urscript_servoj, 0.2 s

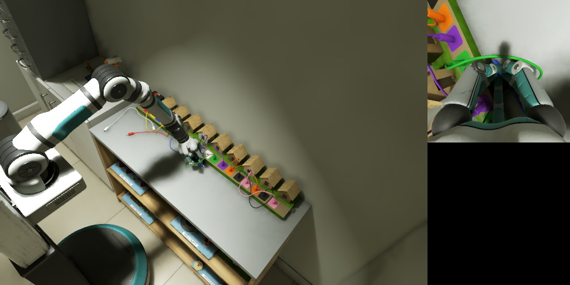R joints 8 63 89 -65 32 -45, 655 -199 19, 15 -50 -85, -5 86 -51, 9, tips 0 -12 146, 11 -4 145, 9 10 146, -8 10 146, -10 -3 145. Torso joints 774. Base. Camera 15 -776 1203, 51 39 -77, 66 -75 6
servoj([0.1311, 1.0916, 1.5471, -1.1400, 0.5541, -0.7819])
rq_move(240)
set_thumb([0.000, -0.012, 0.146])
set_index([0.011, -0.004, 0.145])
set_middle([0.009, 0.010, 0.146])
set_ring([-0.008, 0.010, 0.146])
set_little([-0.010, -0.003, 0.145])
set_torso([0.774])
set_base([0.000, 0.000, 0.0000])

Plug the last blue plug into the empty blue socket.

servoj([0.1296, 1.0642, 1.5642, -1.1233, 0.5585, -0.7998])
rq_move(255)
set_thumb([0.000, -0.009, 0.144])
set_index([0.008, -0.002, 0.143])
set_middle([0.005, 0.007, 0.143])
set_ring([-0.004, 0.006, 0.144])
set_little([-0.007, -0.002, 0.143])
